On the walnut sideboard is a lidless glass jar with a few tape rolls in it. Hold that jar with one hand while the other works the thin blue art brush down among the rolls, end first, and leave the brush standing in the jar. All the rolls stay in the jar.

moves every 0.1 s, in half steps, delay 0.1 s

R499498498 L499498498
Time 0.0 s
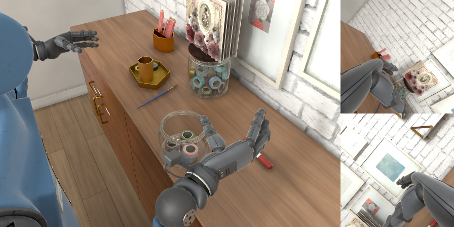C540 R530601362512494599598487487096t517487622i529606624m506607625r482607621e476670276 L427612475597503478478493403096t517513622i529394624m506393625r482393621e363671414

Lm500502500
Lm500519499r501511502
L499496498m500544486r504542495
Li500501500m500555464r505563468
Lm500541458r504551450
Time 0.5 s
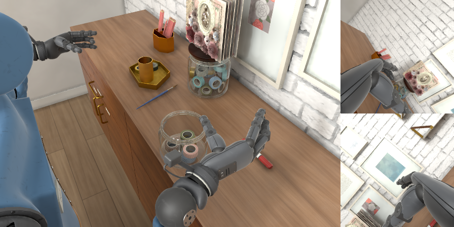C540 R530601362512494599598487488096t517487622i529606624m506607625r482607621e476670276 L427612475597503478478493403085t517513622i529394624m506428617r485423620e363671414

Lm500518470r501523457
Lm500504487
Lm500501494r500501493
Li500501501m500500495r500499495
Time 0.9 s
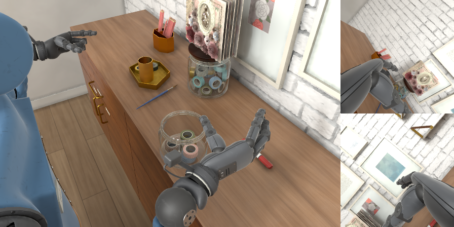C540 R530601362512494599598487488096t517487622i529606624m506607625r482607621e476670276 L427612475597503478478493403071t517513622i529395624m506456578r487461570e363671414

R500498500501498496500t500506502i499494501m500494500r501494500 L503498503504502501500t500494502i499511502
R499502504500494492500t500511502i499489501m500488500r501488500 L511500507510508503500t500489502i498516500
R500510508498488485500t500512501i499488501m500488500r501488500 L525500517517516505500t500488501i499513498
R503514511496480476500t500512500i499488500m500488500r501489500 L538502528525524507500t500489499i499510492
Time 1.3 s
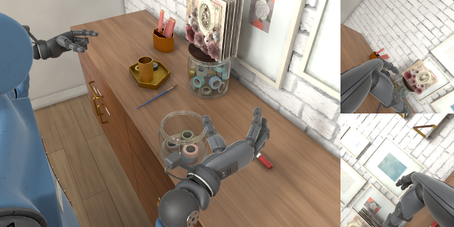C540 R530602363506494600598480493082t517498624i528595625m506596625r483596621e477668272 L430612477596507472472500404053t517503624i527411624m506456575r487460567e363670419

R505518514495476470500t500510500i499488500m500488500r501488500 L547504535530528510500t500490494i499511486
R504520516496474466500t500511500i499490500m500489500r501489500 L548504537534530511500t500488487i499511487
R504518516496472466500t500509500i500496500m500497500r501494500 L549504535537532510500t500488485i499510492
R504518516496474466500t500501500i500499500m500499500r500499500 L551506534537532510500t500490490i499508498
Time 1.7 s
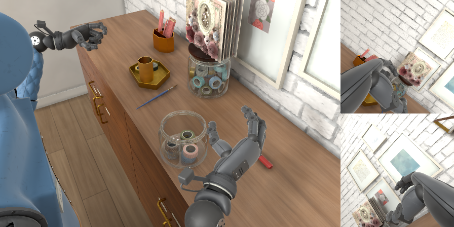C540 R530607367488497599591460510058t517509624i527583625m506584625r484584621e484661260 L439614484587521456452517414033t517489615i527423610m506456575r487460567e365665431

R504518516496474466500t500501500i500498500m500499500r500499500 L550508531536530511500t500490495i500504499
R504518516496474468500t500511499i499492499m500494499 L548510529536530511500t500499500i500502499
R505516514496474468500t500501500i500499500m500498500 L549512527534532511500t500494498i499509497m500500498r500500498
R504518516494474466500t500507499i500498500m500497500 L548516523534532511500t500498500i500501501m500500501r500500499
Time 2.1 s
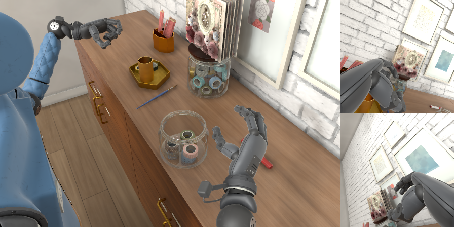C540 R531612371469506595574439528048t517516624i526578624m506581624r484583621e500642249 L451617491572542444431534436021t517481608i526430608m506456575r487460567e370656447

R504518516494474466500t500495500i500504500m500501500 L547520518537530510500t500499499i500501500m500500501r500500501
R502518517494472467500m500501500 L545522516537530510500t501493499i500504499m500500498r500500499
R500518516494472467500 L545526512536530511500t500499500i500498500m500500499r500500501
R499518518494472466500 L544530507536532511500i500497501m500500501
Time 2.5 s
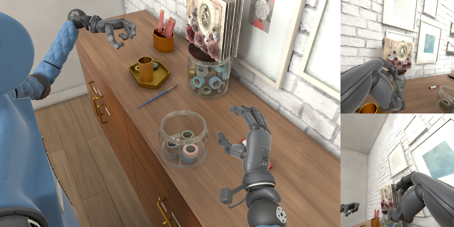C540 R532617375454520586549424543053t517513624i527582625m506582624r484582621e512626253 L461624495553562443415541465013t518475607i526435607m506456574r487460566e378644459

R499518518494474466500 L542534505537532510500m500500502
R499516518494474467500 L541538500537532510500m500500501
R499516518494474467500 L539542494536532511500
R499516518496474466500 L538548489536530511500
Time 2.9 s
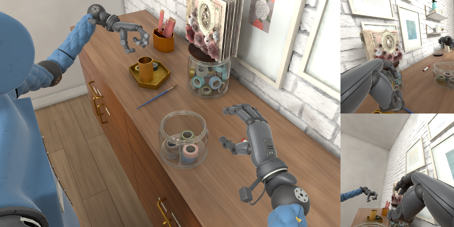C540 R532622379444536575518418554054t517512624i527582624m506582624r484582621e519619264 L470633496534581451408538499017t517477607i526431609m506456575r487460567e389635465

R499518520496474466500 L537554485537530510500
R496520522494474466500 L536556480535532509500
R494522523494474466500 L534558480534532511500
R490524524494474467500 L536560480537532510500
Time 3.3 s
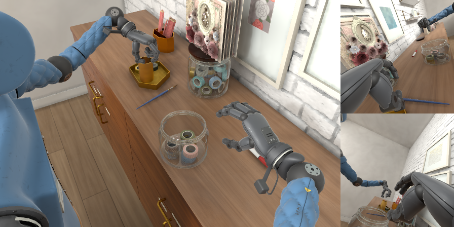C540 R532628383442554561485419557054t517512624i527582624m506582624r484582621e522615278 L478647494517594469409527531017t517477607i526431609m506456575r487460567e399631466

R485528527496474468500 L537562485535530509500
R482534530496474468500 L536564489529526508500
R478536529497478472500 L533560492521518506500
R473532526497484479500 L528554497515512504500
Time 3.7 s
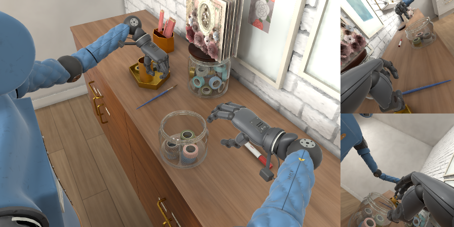C540 R529636390446570548455428554054t517512624i527582624m506582624r484582621e523611295 L486662492506599490417510555017t517477607i526431609m506456575r487460567e408630464

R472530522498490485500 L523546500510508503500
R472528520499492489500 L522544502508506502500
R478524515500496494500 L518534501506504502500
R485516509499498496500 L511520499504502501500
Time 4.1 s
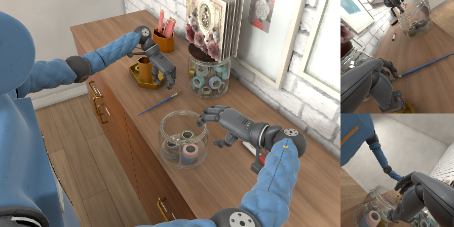C540 R523644395451576542443435550054t517512624i527582624m506582624r484582621e521612304 L492674493503600497421504561017t517477607i526431609m506456575r487460567e418629461

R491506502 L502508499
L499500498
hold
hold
